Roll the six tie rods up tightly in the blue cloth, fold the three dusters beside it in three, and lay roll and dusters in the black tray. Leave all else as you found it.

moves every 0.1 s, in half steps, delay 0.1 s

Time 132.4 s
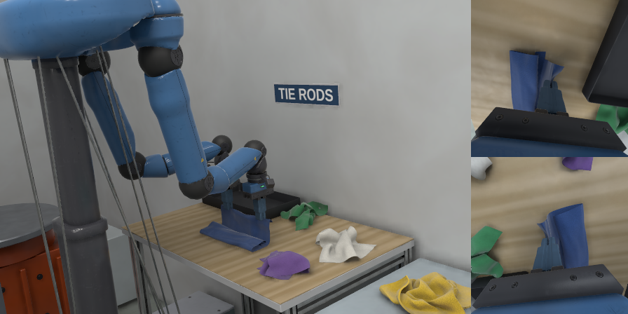C512 R510653688501600500420500440002e466599620 L482653723500600500580500561002e407599695

R479484484 L479484484
R481482485 L479482484
R481480485 L481480485
R482478486 L482480487
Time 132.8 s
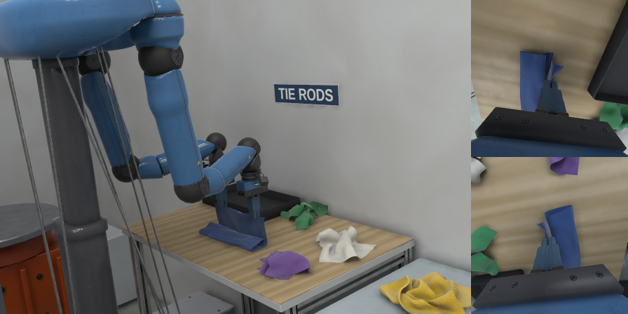C512 R506650684500600500420500440002e463600616 L478650720500600500580500560002e402600693

R482478486 L483478488
R483478488 L482478486
R482478487 L482478486
R482478487 L482478486
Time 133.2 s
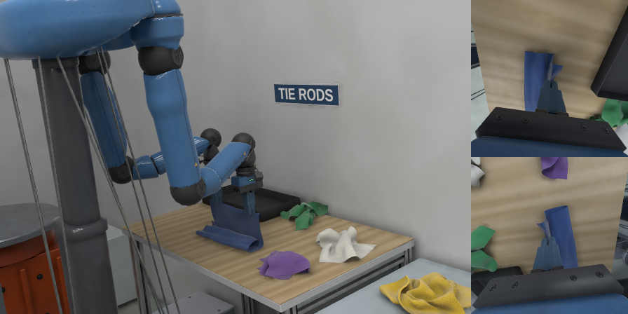C512 R502645681501600500420500440002e461600613 L473645717500600500580500561002e399601691

R482478486 L482478486
R482480486 L483478488
R483482488 L485480489
R490488493 L490488493
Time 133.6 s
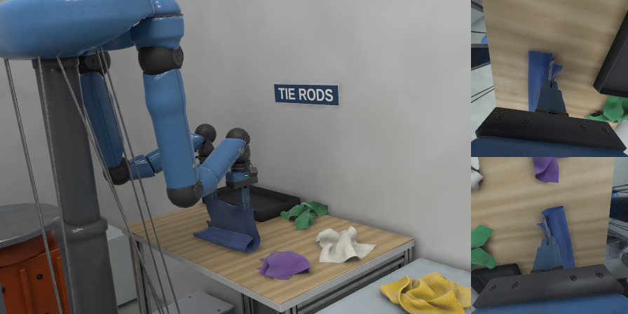C512 R498640678501600500420500440002e459601610 L470640714500600500580500560002e396601690

hold
L500500500
hold
hold
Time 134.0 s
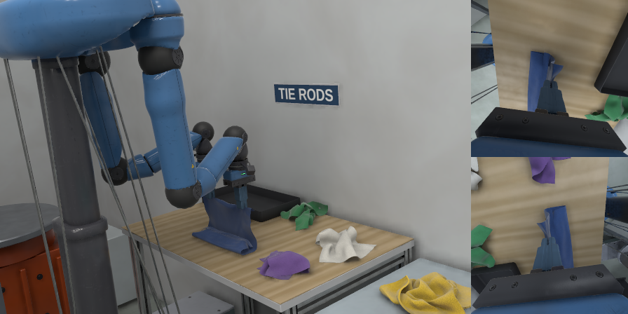C512 R496638677500600500420500440002e459601610 L468638713500600500580500561002e395601690

hold
hold
hold
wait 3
R491500491 L491500491
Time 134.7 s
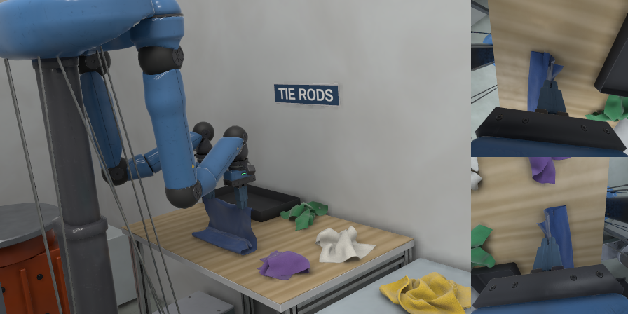C512 R496638677500600500420500440002e459601610 L468638713500600500580500560002e395601690

R481502485 L481502485
R475504482 L475504482
R476504481 L476504481
R478504481 L478504481
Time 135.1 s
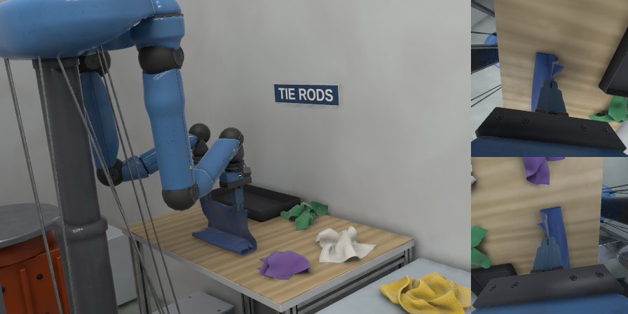C512 R492639674500600500420500440002e457601606 L464639710500600500580500560002e391601689

R477504483 L477504483
R477508483 L477506483
R479510484 L477510483
R479512484 L479512484
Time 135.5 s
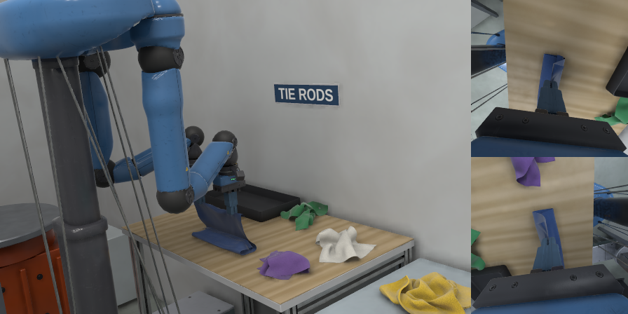C512 R487641670500600500420500440002e454601601 L459640706500600500580500560002e385601687

R479512484 L479514484
R481514485 L481514485
R482518486 L482516486
R482520486 L482518487
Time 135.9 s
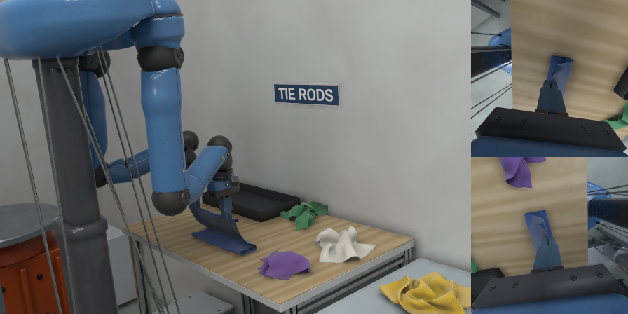C512 R483644667501600500420500440002e452601595 L455644702500600500580500560002e379601686

R482518487 L482520487
R483518488 L484520486
R484520486 L484520486
R483522488 L485522489
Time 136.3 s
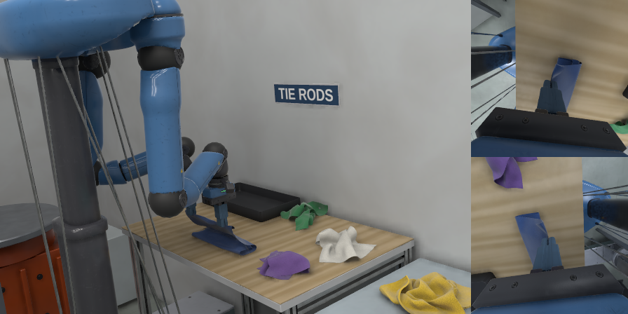C512 R479648664500600500420500440002e450600591 L451648699500600500580500560002e374600685

R485524489 L485524489
R489524491 L489524491
R491526491 L490524493
R492526494 L490526493
